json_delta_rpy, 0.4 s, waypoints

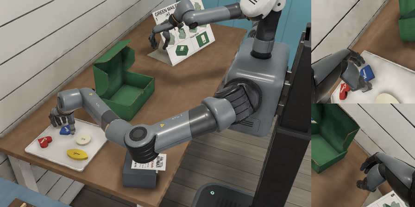R 542 -301 956, 6 2 -100, 98 18 6, 31, tips 17 23 123, 26 70 124, 6 71 125, -15 71 121. L 718 244 810, -1 1 -100, -91 41 1, 65, tips 17 -6 123, 27 -87 124, 6 -88 124, -16 -87 121. Base. Camera -11 1026 1682, 32 -74 -60, -92 -40 1

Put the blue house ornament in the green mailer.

{"right": {"position": {"x": 0.1, "y": 0.0, "z": 0.0}, "grip": 0.33, "thumb": {"thumb_x": -0.6, "thumb_y": 0.5, "thumb_z": 0.0}, "index": {"index_x": 0.1, "index_y": 0.0, "index_z": 0.0}, "middle": {"middle_x": 0.0, "middle_y": 0.1, "middle_z": 0.1}, "ring": {"ring_x": -0.2, "ring_y": -0.1, "ring_z": 0.0}}, "left": {"position": {"x": 0.2, "y": 0.0, "z": -10.2}, "rotation": {"roll": -0.1, "pitch": -0.1, "yaw": 0.0}, "grip": 0.63, "thumb": {"thumb_x": 0.0, "thumb_y": -4.0, "thumb_z": 0.0}, "index": {"index_x": 0.0, "index_y": 4.0, "index_z": 0.0}, "middle": {"middle_x": 0.0, "middle_y": 3.2, "middle_z": -0.2}, "ring": {"ring_x": 0.0, "ring_y": 3.0, "ring_z": 0.0}}}
